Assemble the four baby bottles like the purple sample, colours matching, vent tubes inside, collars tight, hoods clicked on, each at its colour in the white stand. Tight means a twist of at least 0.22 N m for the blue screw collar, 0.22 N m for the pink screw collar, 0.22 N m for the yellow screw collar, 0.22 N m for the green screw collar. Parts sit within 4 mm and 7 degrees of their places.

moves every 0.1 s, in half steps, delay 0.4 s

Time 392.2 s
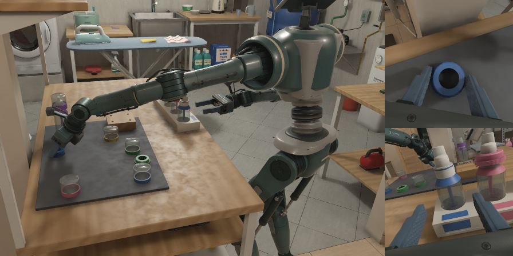C526 R512639579408507462462500592070e622641647 L388657509444582515526500597051e489586492

L545460526500524500500
L565466537500534500500
L573472543500538500500
L574474545502540501500
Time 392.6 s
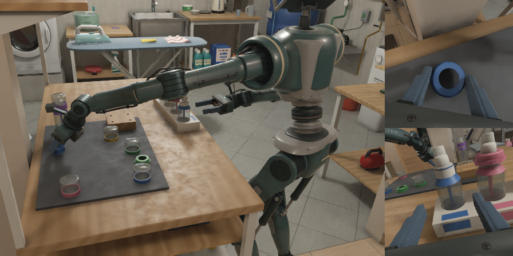C526 R512639579408507462462500592070e622641647 L388653509444582515526500596051e489584491

L574474545501540498500
L575474543501540498500
L575474543500540500500e530492467
L576476542500540500500e528496471
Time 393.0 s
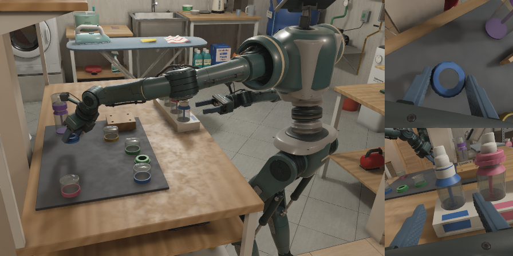C526 R512639579408507462462500592070e622641647 L402646517449582527549501587051e497579479

Re504504495 L575474543500540500500e526500474
L575474543501540498500
L578474542501540498500
L578476541501540498500
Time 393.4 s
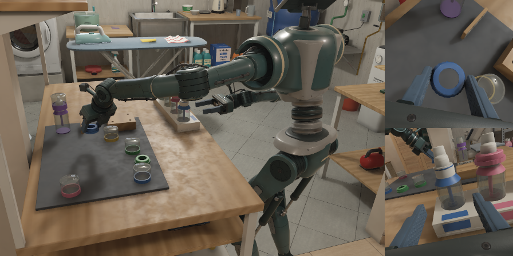C526 R512639579408507462462500592070e622642648 L419640527461582542574501567051e506576470

L576474542500538500500
L576476542500540500500
L577476540500540500500
L575476537501538498500
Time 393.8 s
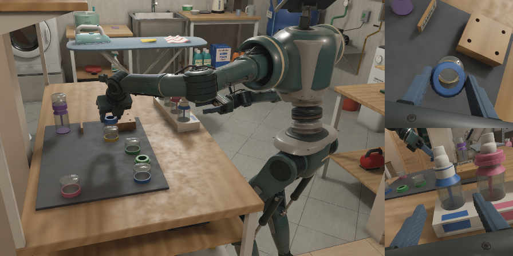C526 R512639579408507462462500592070e623642647 L433635535473582550588501547051e509576467

L575474537500538500500
L577474540500540500500
L575474539500540500500e495508502
L577474538501540498500
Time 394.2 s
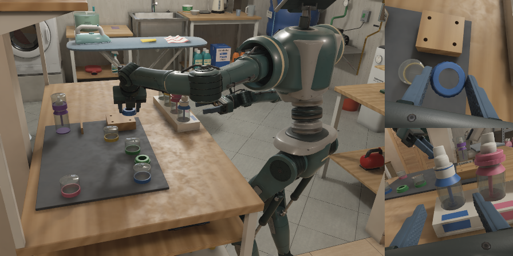C526 R512639579408507462462500592070e623642647 L449629544488582556598501520051e512575464

L575476537501538498500
L575476537498538499500
L576474535498538499500
L574474534500538500500
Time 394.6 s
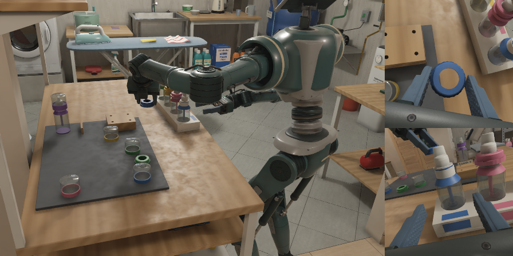C526 R512639579408507462462500592070e623642647 L467623553506582557599501488051e513576464

L571476533500536500500
L560480528500532500500
L541486520500522500500
L526492511501512498500
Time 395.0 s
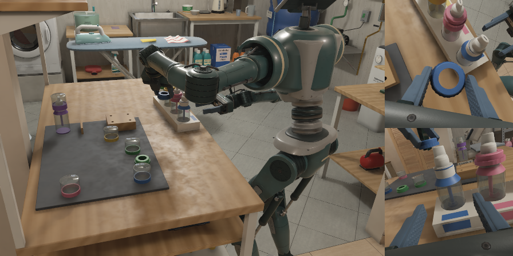C526 R512639579408507462462500592070e623642647 L481618560520582553594500465051e510576466

L513496506501506498500
hold
hold
hold
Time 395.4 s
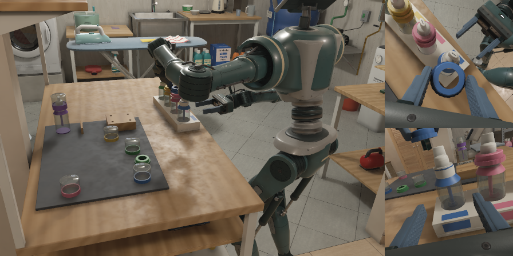C526 R512639579408507462462500592070e623642647 L492615565530582548585500447051e506576470

L509502515
L518506529
L523510536
L522514536
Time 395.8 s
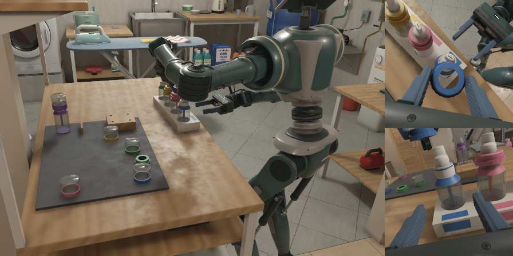C526 R512639579408507462462500592070e623642647 L493614566531582548584500445051e505576470

L517520527
L511524516
L504528506
L501534503
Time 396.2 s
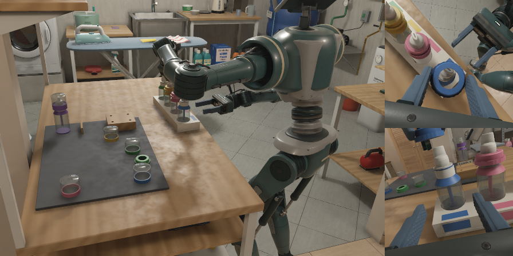C526 R512639579408507462462500592070e623642647 L496616572531582548584500445051e502576473

L500538500
L498538499
L498534499
L500530500
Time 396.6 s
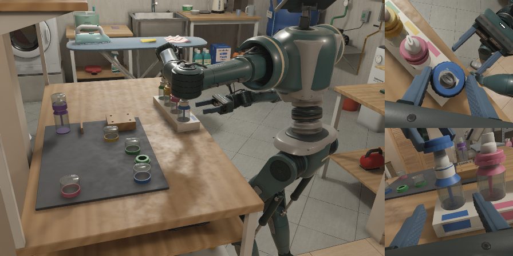C526 R512639579408507462462500592070e623642647 L498622575531582548584500446051e500577475

L500518500
L500506500
L500504500499500502500
hold
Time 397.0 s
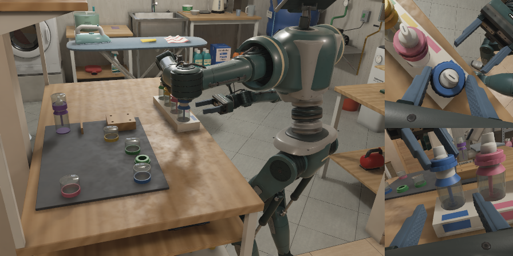C526 R512639579408507462462500592070e623642647 L498629575531582548584500446051e500577475

hold
L500504500500500500517
hold
hold
L500500500
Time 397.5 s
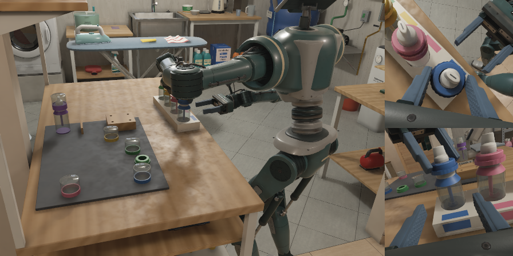C526 R513639579408507462462500592070e623642647 L498630575531582548584500446051e500577476

L500500500499498502500
L497500501494488504500
L497500501491476507500
L495500502483462508500
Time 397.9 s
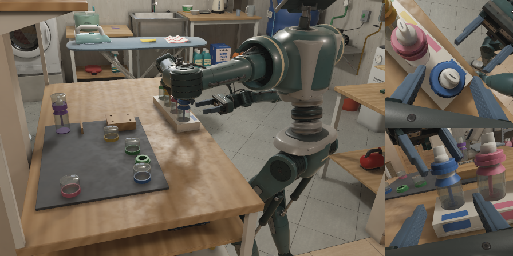C526 R512639579408507462462500592070e623642647 L498631575531582548584500445068e500577476

L495500502476450509500
L495500502473444508500
L496500500472442505500
L496500498472440503500
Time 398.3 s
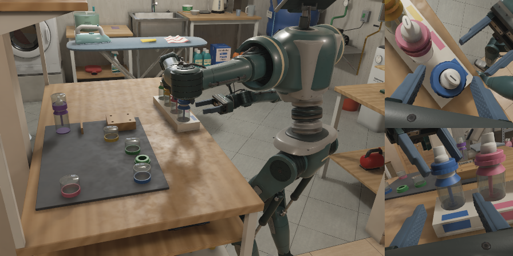C526 R512639579408507462462500592070e623642647 L498631575523585547590500456068e500577475

R498500499e502500501 L499502497471440501500e464498552
R485500495e486500492 L499502497471440496500
R467502490e471500485 L499500497471440492500
R451502483e454498480 L504502495474442489500
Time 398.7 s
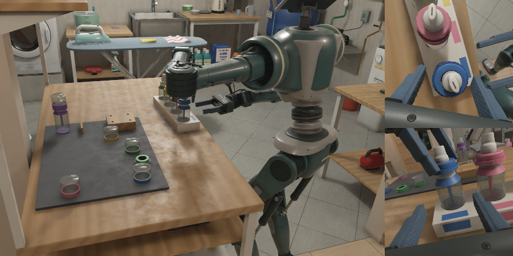C526 R512639579408507462462500592070e623642647 L497631575502594534600500495068e496578480

R443502480e447496477 L506502496476448490500
R443500480e448494473 L505502498482460490500
R448500480e453494473 L503500499488466493500
R459500484e463494480 L503500499495446496500
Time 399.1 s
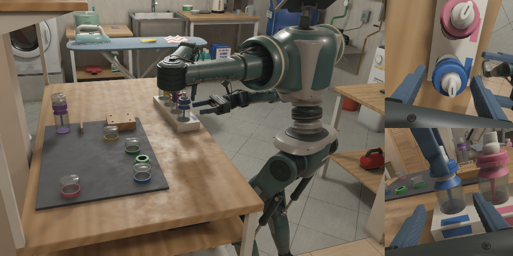C526 R508639578408507462462500592070e620642645 L497631575495599512593500537068e489577491

R470500489e474496484 L500500500499418497500
R485500495e486498492 L500500500501400498500
R494500498500500500474e494498498 L500500500500396500500
R500500500 L502500501500396500500
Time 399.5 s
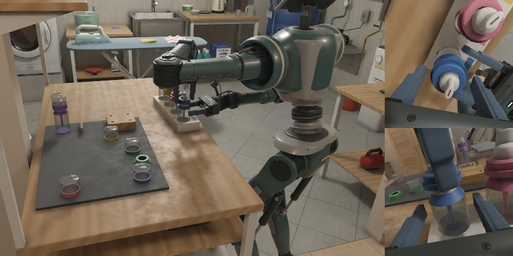C526 R496639573408507462461500592070e609641640 L497631574499600500577500564068e485577499

L502500501500398500500
L500502500502398501500
L500500500502398501500
L500500500501398498500
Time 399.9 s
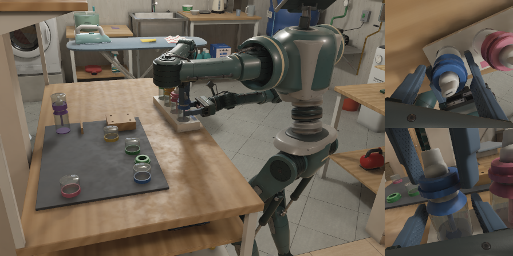C526 R493639572408507462461500592060e606640637 L497631574500600500516500599068e485577500

L500500500501404498500
L500500500500438500500e498494499
L500500500500476500500
hold
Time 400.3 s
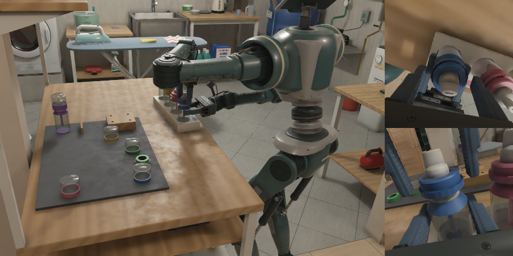C526 R494639572408507462461500592052e606640637 L498631574499600500445500583068e485578500

hold
L498502499500490500500
L498504499500480500500
L498502499500484500500
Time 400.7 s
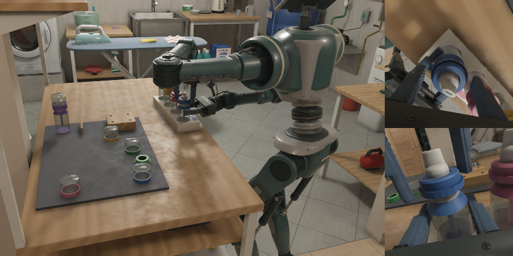C526 R494639572408507462461500592052e606640637 L498631574500600500418500557068e485577500

hold
L499500502
L499500502500500500472
hold
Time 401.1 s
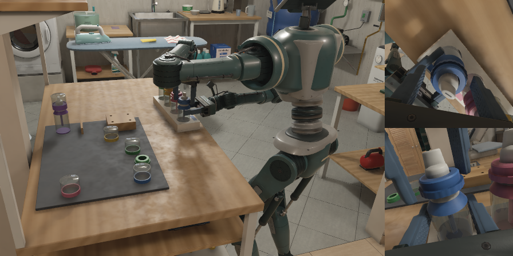C526 R494639572408507462461500592052e606640637 L497632574500600500413500550068e485578500

hold
hold
L500500500
hold
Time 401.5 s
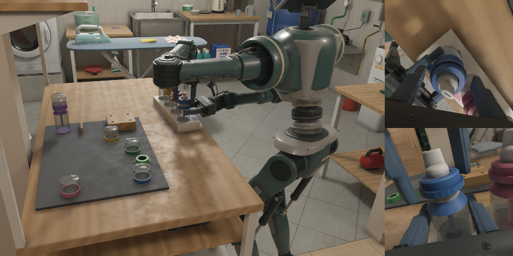C526 R494639572408507462461500592052e606640637 L497632574500600500413500549064e485578500

hold
L500502500
L500504500500506500500
L500504500500546500500
L500504500500588500500
L500504500500608500500
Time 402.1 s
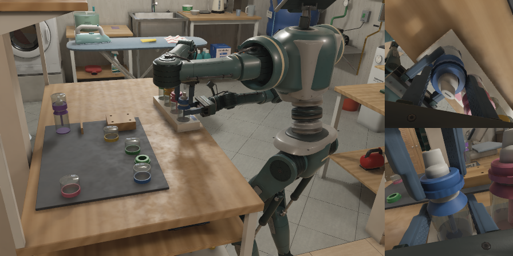C526 R494639572408507462462500592052e606640637 L497632574500600500413500549052e485578500

L500504500500612500500
L500504500499614502500e499496497
R500500500498500499500 L501504498499614502500
L501504498500616500500
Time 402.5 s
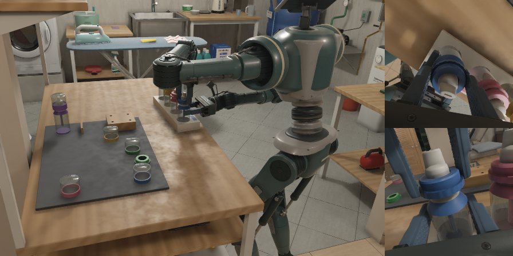C526 R494639572408507462462500592052e606640637 L497632574500600500440500580052e485578500

L501504498500614500500
L501504498499614502500
L501504498499614502500
L501504498497614501500e498496499
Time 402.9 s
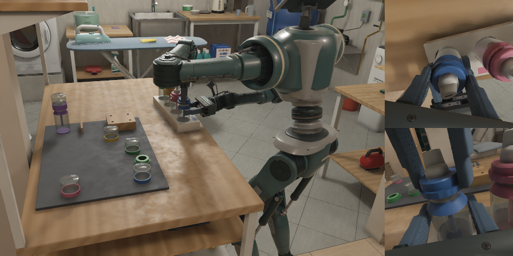C526 R494639572408507462462500592052e606640637 L497632574500600500517500598052e485578500

L499504497497614501500
L499504497497614501500
L499504497497614501500
L499504497499614502500
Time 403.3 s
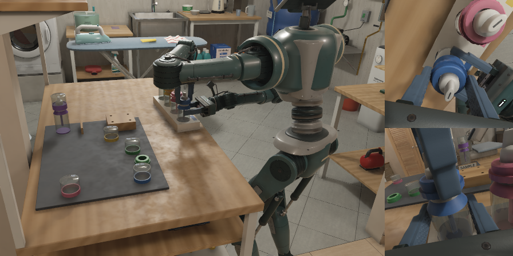C526 R494639572408507462462500592052e606640637 L497632574500600501584500554052e485578499

L499504497498614504500
L499504497498614504500e498494499
L498504499498616504500
L498504499499614502500
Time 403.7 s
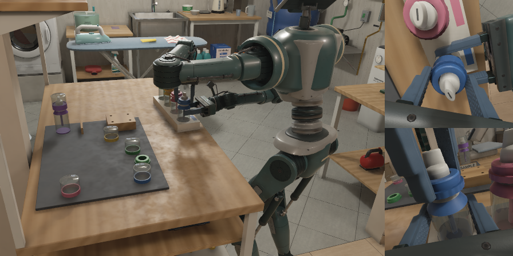C526 R494639572408507462462500592052e606640637 L498632574501600500597499476052e485578499

L498504499499614502500
L498504499501614503500
L498504499501614503500
L498504499501614503500e501496498
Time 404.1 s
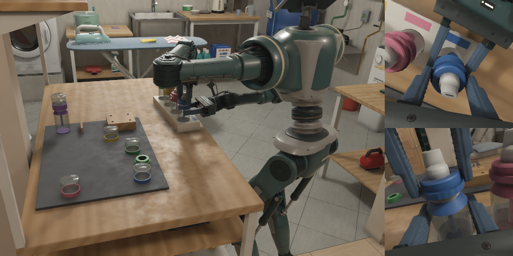C526 R494639572408507462462500592052e606640637 L498632574501600500538499408052e485578500

L498504499500614500500
L498504499500614500500
L498504499499612502500
L500504500499614502500
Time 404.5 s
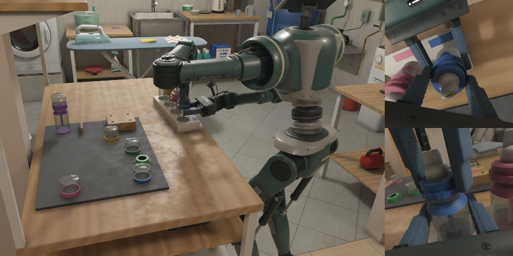C526 R494639572408507462462500592052e606640637 L497632574500600500468500405052e485578500

L500504500499608502516
L498504499500570500500
hold
hold
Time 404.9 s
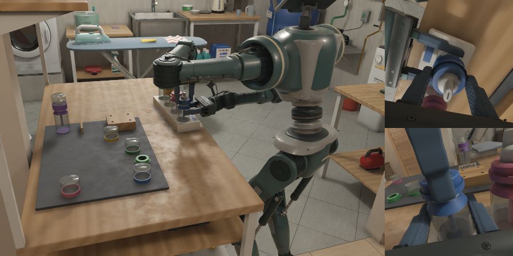C526 R494639572408507462462500592052e606640637 L497632574500600500409500458052e485578499

L500500500499492502500
L500500500500454500500e498492504
L502500501500414500500
L500500500500392500500
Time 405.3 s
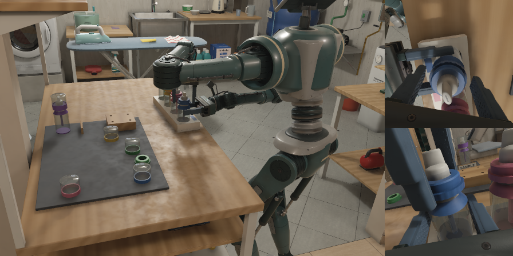C526 R494639572408507462462501592052e606640637 L497633574501600500400501498068e485579499

L500500500501388498500
L500500500501386498500
L500498500501386498500
L500500500500386500500e498494499
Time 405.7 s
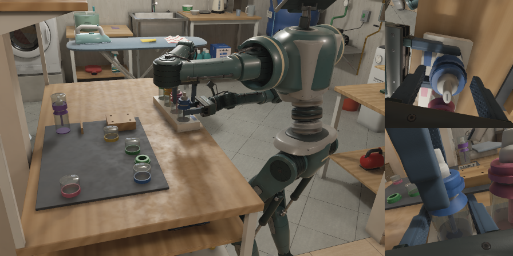C526 R494639572408507462462501592052e606640637 L497633574500600500409500458068e485578499

L500500500500386500500
L500500500500386500500
L500500500501386498500
L500500500503386499500
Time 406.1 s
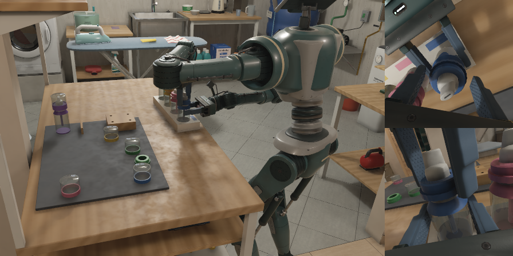C526 R494639572408507462462500592052e606640637 L497633574500600500470500405068e485578499

L500500500502386501500
L500500500500388500500
L500498500501388498500e499494502
L500498500501386498500
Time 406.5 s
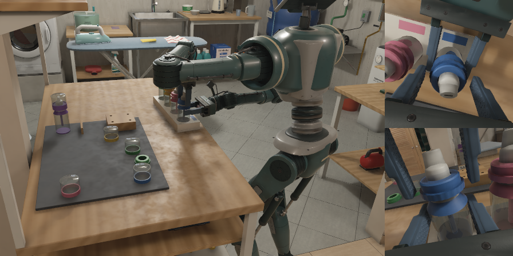C526 R494639572408507462462501592052e606640637 L497633574500600500550500413068e485578500

L500500500500386500500
L500500500500386500500
L500500500501386498500
L500500500501386498500
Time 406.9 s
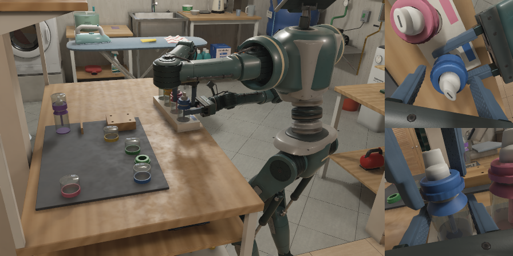C526 R494639572408507462462501592052e606640637 L497632574500600500597500478068e485578499

L500500500500386500500e498494499
L500500500500388500500
L500498500502394501500
L500500500500432500500
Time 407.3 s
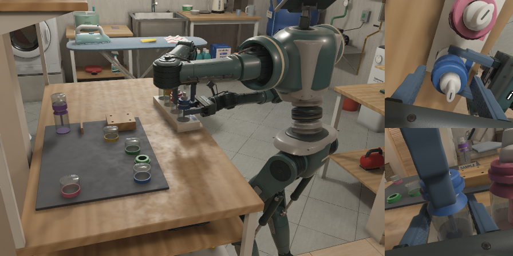C526 R494639572408507462462501592052e606640637 L497632574501600500582500557068e485578499

L500500500500474500500
hold
L500500500500500500472
hold
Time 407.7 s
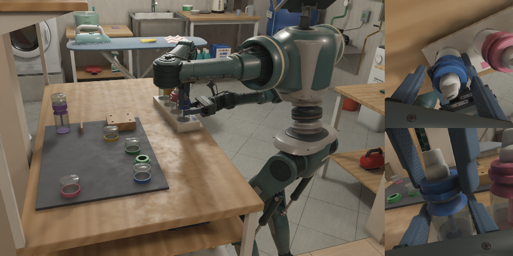C526 R494639572408507462462501592052e606640637 L497632574500600500519500598068e485578499

hold
hold
hold
hold
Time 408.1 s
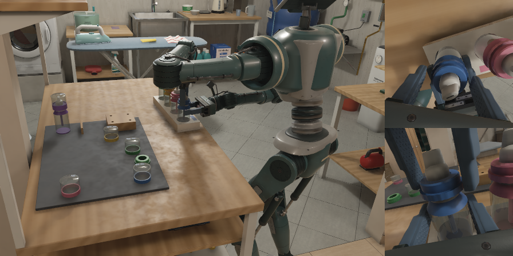C526 R494639572408507462462501592052e606640637 L497632574500600500514500599061e485578499

L500500500500508500500
L500500500500542500500
L500500500500580500500
L501500498499600502500
L501500498499604502500
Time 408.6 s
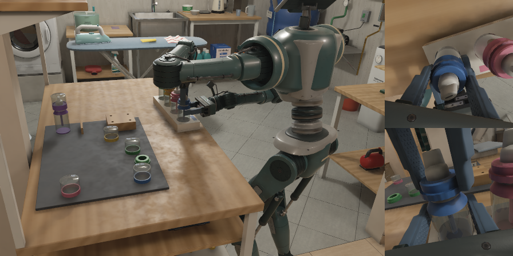C526 R494639572408507462461501592052e606640637 L497632574500600500514500599053e485578500

L498500499499604502500e499494502
L498500499497604501500
L498500499499604502500
L499502497498602504500
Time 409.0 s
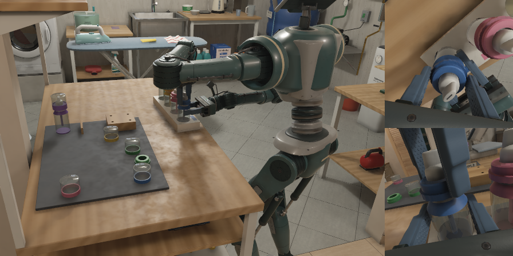C526 R494639572408507462461500592052e606640637 L497632574500600501558499581053e485578499

L499502497498604504500
L498502499498604504500
L498502499498604504500e498496499
L498502499500604504500
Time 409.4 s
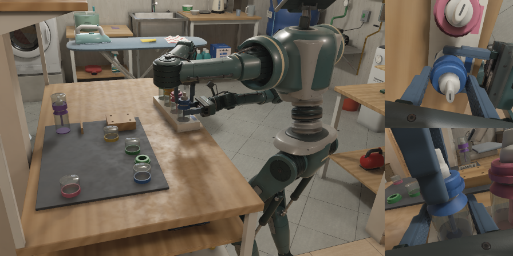C526 R494639572408507462462500592052e606640637 L497632574501600501598499519053e485578499

L498502499501602503500
L498502499501604503500
L497502501501604503500
L497502501501604503500
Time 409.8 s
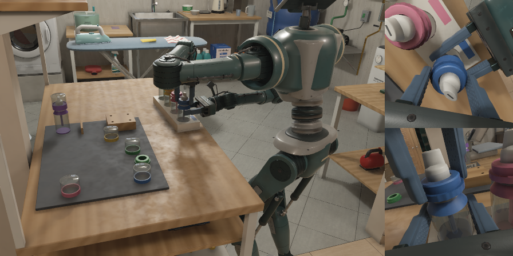C526 R494639572408507462462500592052e606640637 L498632574501600500584499446053e485578500

L497502501503604503500e501494498
L497502501504598502500
L500500500504562502500
L500500500
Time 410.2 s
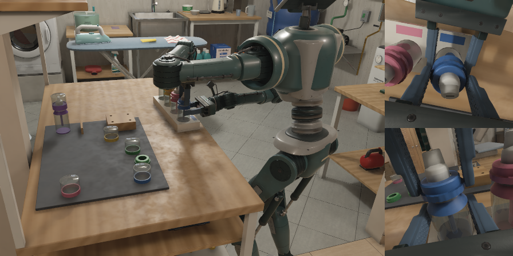C526 R494639572408507462462499592052e606640637 L498633574501600499525499403053e485578500

L500500500503504499500
hold
hold
L500500500503540499500
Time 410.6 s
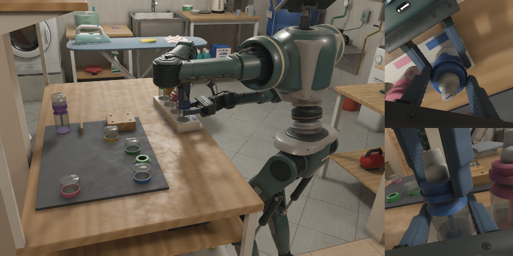C526 R493639572408508462462499592052e605640638 L497633574500600499462499408053e485578500

L500502500500582500500
L500502500500602500500
L500502500500596500500
L500500500501562498500
